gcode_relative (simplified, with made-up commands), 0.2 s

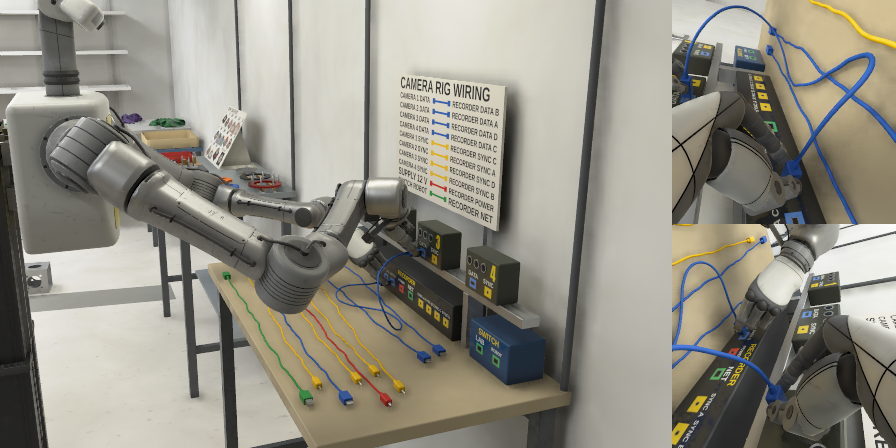R 765 -90 173, 64 3 -77, 1 100 5, 3, tips 16 37 134, 18 64 135, 7 48 68, -11 47 60. L 768 74 44, 64 -6 -77, 3 100 -6, 3, tips 16 -38 134, 18 -65 136, 7 -49 68, -11 -46 60. Base. Camera 57 -1441 652, 35 90 -27, 93 -36 0

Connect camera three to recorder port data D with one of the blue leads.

T1 G91 G1 X0.4 Y0.0 Z-0.3 A0.0 B0.0 C0.0 S0.0
T2 G91 G1 X0.3 Y0.0 Z-0.3 A0.0 B0.0 C0.0 S0.0
